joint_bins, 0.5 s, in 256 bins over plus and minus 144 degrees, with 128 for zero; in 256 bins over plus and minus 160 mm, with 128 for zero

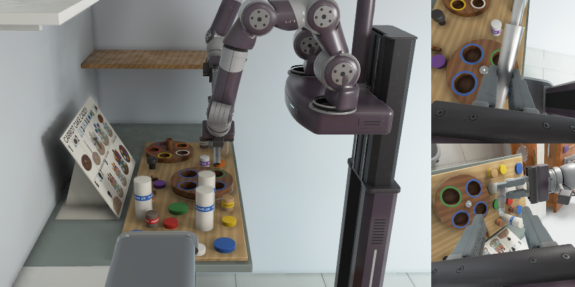R joints 8 17 27 114 64 51 -62, 376 -74 316, 1 71 -71, 0 71 71, 56. L joints 3 23 57 88 77 47 16, 379 46 193, 1 -71 -70, -100 -1 -1, 21. Torso joints 881. Base. Camera 436 1548 798, -3 -93 -37, -100 3 1

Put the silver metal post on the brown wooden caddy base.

122 132 132 124 137 124 123 152 128 128 128 128 128 128 128 1 128 128 128 128
